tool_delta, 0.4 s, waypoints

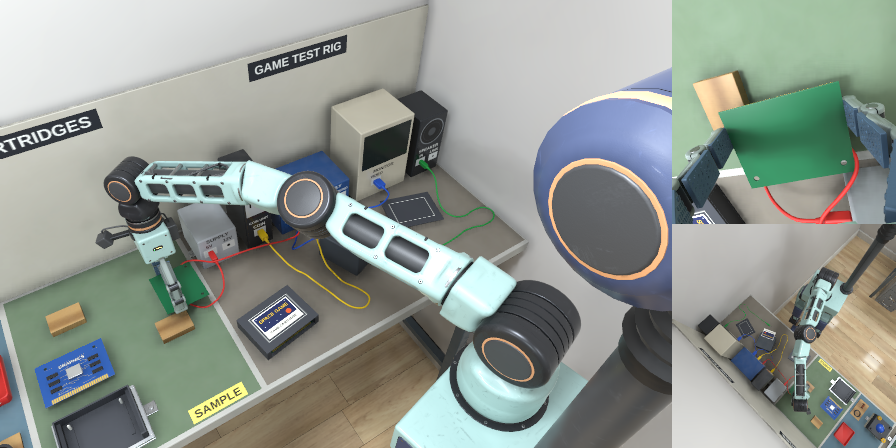R -326 921 657, 9 99 -13, -53 16 83, 110. Base. Camera 965, 2 73 68, 100 -3 0

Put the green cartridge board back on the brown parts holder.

R525482496496500502495 B500500500
